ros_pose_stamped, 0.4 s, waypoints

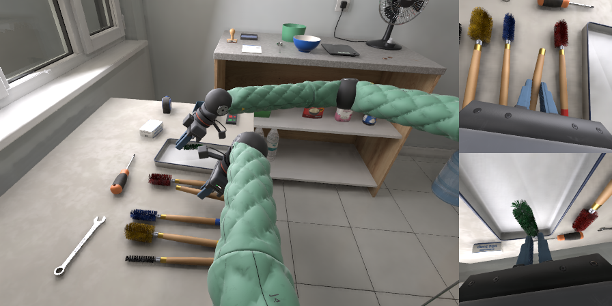R 978 -382 67, 61 20 -76, -30 95 0, 11. L 834 -190 56, 56 -3 -83, -4 -100 1, 17. Camera 680 308 577, 14 -79 -59, -98 -20 4
right_pose: {position: {x: 0.9779, y: -0.3816, z: 0.0667}, orientation: {x: -0.143, y: 0.928, z: 0.055, w: 0.339}}
right_gripper: {position: 0.0108}
left_pose: {position: {x: 0.8343, y: -0.1904, z: 0.0564}, orientation: {x: 0.956, y: -0.018, z: 0.294, w: 0.008}}
left_gripper: {position: 0.0167}

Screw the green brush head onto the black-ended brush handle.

right_pose: {position: {x: 0.9409, y: -0.3453, z: 0.1563}, orientation: {x: -0.297, y: 0.879, z: -0.037, w: 0.370}}
right_gripper: {position: 0.0000}
left_pose: {position: {x: 0.8342, y: -0.1566, z: 0.1255}, orientation: {x: 0.920, y: -0.176, z: 0.331, w: 0.117}}
left_gripper: {position: 0.0004}
